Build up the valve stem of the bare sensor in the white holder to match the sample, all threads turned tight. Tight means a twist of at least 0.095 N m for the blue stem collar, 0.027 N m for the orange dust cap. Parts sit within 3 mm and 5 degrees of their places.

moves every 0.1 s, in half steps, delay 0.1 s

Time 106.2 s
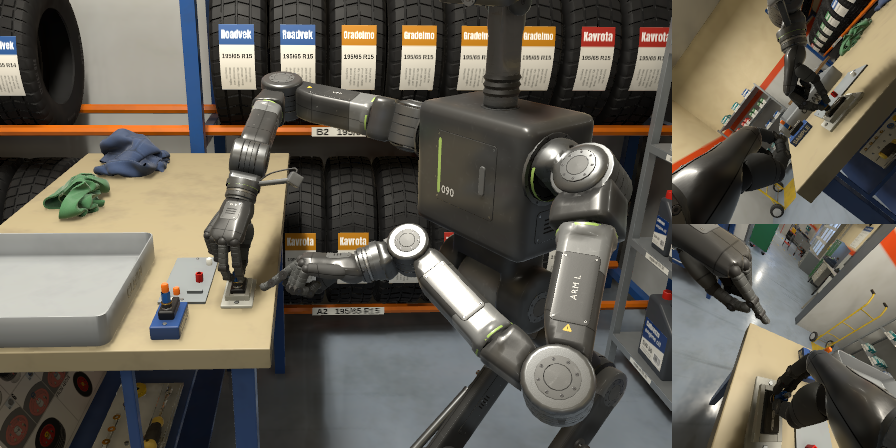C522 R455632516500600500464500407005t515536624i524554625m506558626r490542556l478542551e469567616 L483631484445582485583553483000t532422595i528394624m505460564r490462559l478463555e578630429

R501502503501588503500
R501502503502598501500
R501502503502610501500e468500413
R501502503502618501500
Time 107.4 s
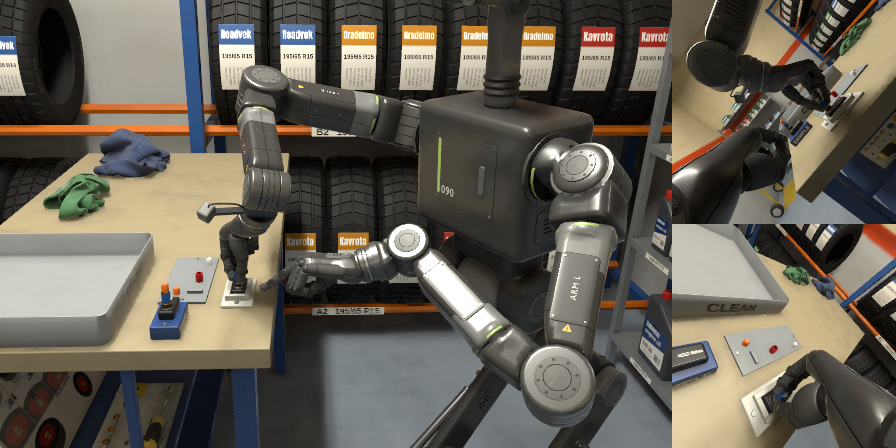C522 R455633516499600500454500589004t513535624i524552625m506557625r490542556l478542551e464556565 L483631484445582485583553483000t532422595i528394624m505460564r490462559l478463555e578630429

Rt506511497i499499499
hold
hold
hold
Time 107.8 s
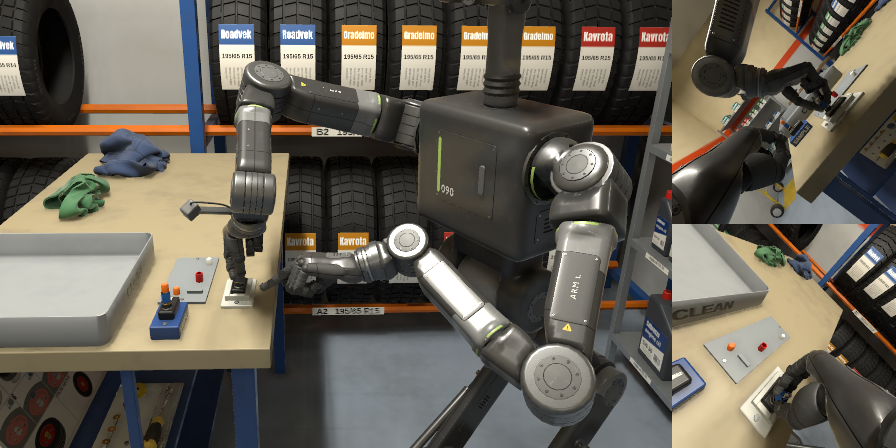C522 R455632516499600500468500595004t512535624i523552624m506557625r490543556l478542551e465554563 L483631484445582485583553483000t532422595i528394624m505460564r490462559l478463555e578630429

Rt504506499m500495498
R501500503t500499500i500499500m500499500
Rt500499500i500501500m500501500
Rt500499500i500502500m500502500
Rt501498500i500504500m500503500
Ri500504500m500503500
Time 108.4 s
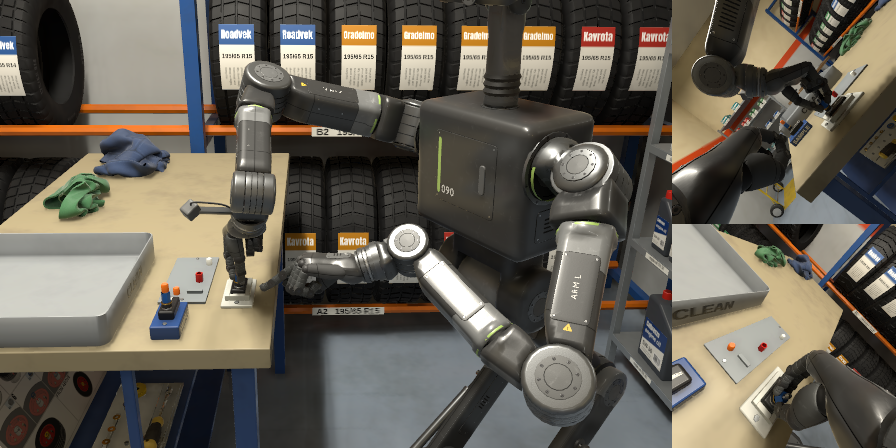C522 R455632516499600500468500595007t511533624i523552624m506558625r490543556l478542551e465555563 L483631484445582485583553483000t532422595i528394624m505460564r490462559l478463555e578630429

Rt502492500i500513501m500510501r500499502l500499503
Rt502495500i501515502m501511501r500498506
Rt502496500m501507500r500499505l501498506
Ri500503501m500501500l501499504
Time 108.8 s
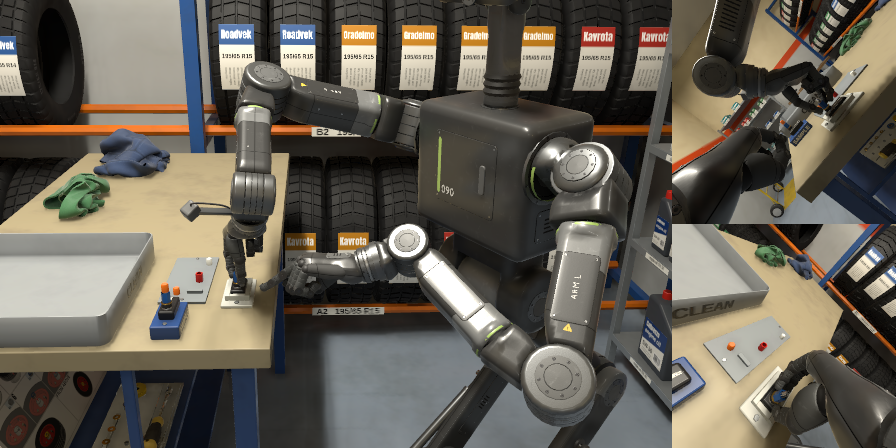C522 R455633516500600500468500595023t513527625i524564625m506567626r490541559l478541553e465555563 L483631484445582485583553483000t532422595i528394624m505460564r490462559l478463555e578630429

Rt501500500i500499500m500498500r500500502l500500503
Rt501500500r500500502l500500502
R502496501500492500500r500500502
R502494501500476500500r500500502
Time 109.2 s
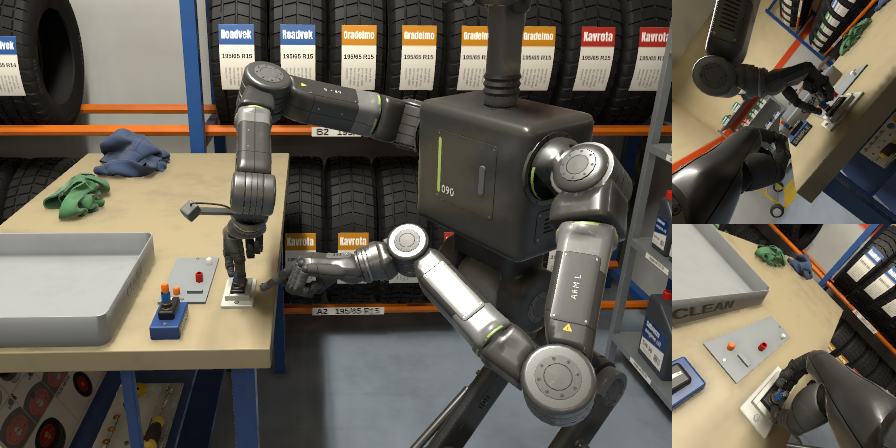C522 R455633516500600500468500595025t514527624i524567626m506567626r490541563l478540557e465555563 L483631484445582485583553483000t532422595i528394624m505460564r490462559l478463555e578630429

R502492501500452500500r500500502l501500501
R501490503500424500500
R501488503500402500500r500499501e502472549
R501486503500390500500r500499501l500500501e503470566
